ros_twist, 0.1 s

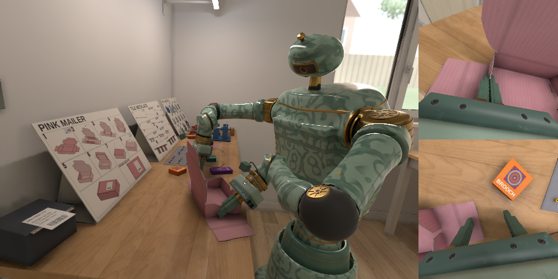R 474 -208 30, 18 -1 -98, 2 -100 1, 66. L 468 85 17, 79 2 -61, 3 -100 1, 1. Base. Camera 684 625 377, -29 -93 -24, -96 29 5

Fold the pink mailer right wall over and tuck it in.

right_twist: {linear: {x: -0.002, y: 0.009, z: -0.063}, angular: {x: 0.00, y: 0.00, z: 0.00}}
right_gripper: {position: 0.026}
left_twist: {linear: {x: 0.000, y: 0.000, z: 0.000}, angular: {x: 0.00, y: 0.00, z: 0.00}}
left_gripper: {position: 0.000}
cmd_vel: {linear: {x: 0.000, y: 0.000}, angular: {z: 0.00}}
